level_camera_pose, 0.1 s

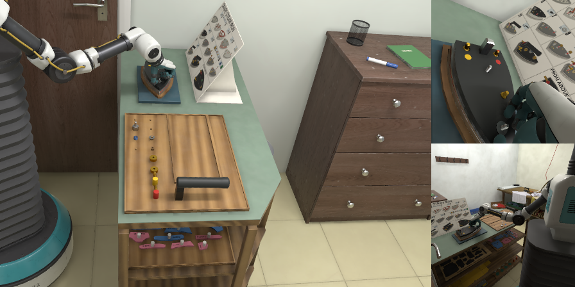R -100 928 1547, 0 100 1, 52 0 85, 14, tips 17 26 107, 17 68 108, 6 43 74, -10 40 66, -21 39 59. Base. Camera 979, 8 61 79, 99 -13 0
R475732637500600501552500585014t500500500i500500500m500500500r500500500l500500500 B500500500

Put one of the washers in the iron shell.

R475729637500600501552500585014
